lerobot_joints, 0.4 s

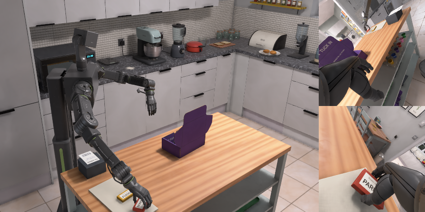R joints 64 81 -103 44 145 -29 -44, 409 -729 45, 0 0 -100, 94 -34 0, 49, tips 13 8 104, 18 70 105, 4 70 105, -10 70 102, -23 68 92. L joints 52 46 -59 105 89 -64 -37, 472 102 118, 0 -5 -100, -13 99 -5, 60, tips 13 -3 105, 18 -75 105, 4 -75 105, -11 -76 102, -23 -75 91. Torso joints 794. Base. Camera 407 -1911 1107, 6 90 -42, 100 -6 1
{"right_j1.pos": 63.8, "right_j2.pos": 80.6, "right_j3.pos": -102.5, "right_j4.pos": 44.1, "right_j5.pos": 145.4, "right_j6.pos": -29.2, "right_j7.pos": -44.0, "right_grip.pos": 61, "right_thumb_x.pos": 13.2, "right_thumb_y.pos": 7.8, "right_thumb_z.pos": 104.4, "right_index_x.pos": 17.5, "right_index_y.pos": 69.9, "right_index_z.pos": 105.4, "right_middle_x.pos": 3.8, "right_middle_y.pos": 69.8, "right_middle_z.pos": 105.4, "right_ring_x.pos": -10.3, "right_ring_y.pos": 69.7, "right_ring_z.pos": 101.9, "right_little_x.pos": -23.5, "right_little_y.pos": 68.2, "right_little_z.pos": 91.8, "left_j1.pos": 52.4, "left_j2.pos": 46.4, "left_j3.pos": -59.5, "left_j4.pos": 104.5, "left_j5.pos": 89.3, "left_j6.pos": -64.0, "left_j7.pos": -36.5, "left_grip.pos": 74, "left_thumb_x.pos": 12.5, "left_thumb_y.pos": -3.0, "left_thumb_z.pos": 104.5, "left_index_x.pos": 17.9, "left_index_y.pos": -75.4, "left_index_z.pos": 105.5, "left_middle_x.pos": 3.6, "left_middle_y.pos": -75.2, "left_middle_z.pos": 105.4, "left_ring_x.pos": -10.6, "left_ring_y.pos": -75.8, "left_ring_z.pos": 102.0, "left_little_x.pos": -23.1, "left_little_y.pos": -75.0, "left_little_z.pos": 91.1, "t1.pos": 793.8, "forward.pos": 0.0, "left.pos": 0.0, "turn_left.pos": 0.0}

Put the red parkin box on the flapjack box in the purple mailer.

{"right_j1.pos": 72.6, "right_j2.pos": 98.4, "right_j3.pos": -98.7, "right_j4.pos": 76.8, "right_j5.pos": 112.1, "right_j6.pos": -29.6, "right_j7.pos": -20.2, "right_grip.pos": 43, "right_thumb_x.pos": 13.2, "right_thumb_y.pos": 21.2, "right_thumb_z.pos": 102.9, "right_index_x.pos": 17.4, "right_index_y.pos": 62.7, "right_index_z.pos": 104.6, "right_middle_x.pos": 4.1, "right_middle_y.pos": 65.4, "right_middle_z.pos": 105.0, "right_ring_x.pos": -10.2, "right_ring_y.pos": 67.5, "right_ring_z.pos": 101.6, "right_little_x.pos": -23.6, "right_little_y.pos": 67.9, "right_little_z.pos": 91.9, "left_j1.pos": 52.4, "left_j2.pos": 46.3, "left_j3.pos": -59.5, "left_j4.pos": 104.4, "left_j5.pos": 89.4, "left_j6.pos": -64.0, "left_j7.pos": -36.6, "left_grip.pos": 74, "left_thumb_x.pos": 12.7, "left_thumb_y.pos": -2.7, "left_thumb_z.pos": 104.5, "left_index_x.pos": 17.8, "left_index_y.pos": -75.6, "left_index_z.pos": 105.5, "left_middle_x.pos": 3.6, "left_middle_y.pos": -75.4, "left_middle_z.pos": 105.4, "left_ring_x.pos": -10.5, "left_ring_y.pos": -76.0, "left_ring_z.pos": 102.0, "left_little_x.pos": -23.3, "left_little_y.pos": -74.2, "left_little_z.pos": 91.6, "t1.pos": 793.7, "forward.pos": -0.1, "left.pos": 0.0, "turn_left.pos": 0.0}
